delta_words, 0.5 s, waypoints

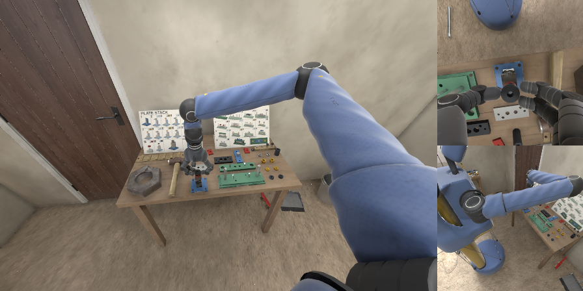R -111 593 514, -2 100 0, -100 -2 8, 32, tips 0 -28 159, 15 26 160, -15 26 160. Base. Head -14 38. Camera 1501, 0 62 78, 100 0 0

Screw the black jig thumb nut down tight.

R right 0 ccw 56 close 1t500500500i500500500m500500500
